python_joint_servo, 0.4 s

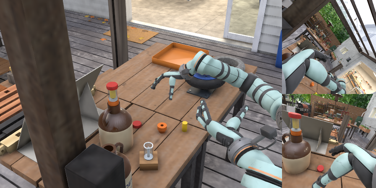R joints 27 82 24 111 89 -97 108, 577 -457 215, 44 31 -85, 68 -73 8, 81, tips 13 -10 103, 18 89 104, 3 90 105. L joints 131 87 -77 125 -10 4 -129, 457 9 468, -30 -94 17, -94 32 9, 81, tips 13 10 103, 18 -89 104, 3 -89 105. Torso joints 103. Base. Camera 640 616 898, 2 -84 -54, -100 0 -2
right.servo_j([0.472, 1.434, 0.416, 1.941, 1.557, -1.685, 1.882])
right.gripper.move(0.081)
right.move_thumb(0.013, -0.010, 0.103)
right.move_index(0.018, 0.089, 0.104)
right.move_middle(0.003, 0.090, 0.105)
left.servo_j([2.282, 1.511, -1.352, 2.173, -0.172, 0.063, -2.248])
left.gripper.move(0.081)
left.move_thumb(0.013, 0.010, 0.103)
left.move_index(0.018, -0.089, 0.104)
left.move_middle(0.003, -0.089, 0.105)
torso.move(0.103)
base.move(0.000, 0.000, 0.000)

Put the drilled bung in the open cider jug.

right.servo_j([0.374, 1.491, 0.424, 1.922, 1.623, -1.650, 1.888])
left.servo_j([2.301, 1.513, -1.363, 2.171, -0.171, 0.065, -2.243])
torso.move(0.102)
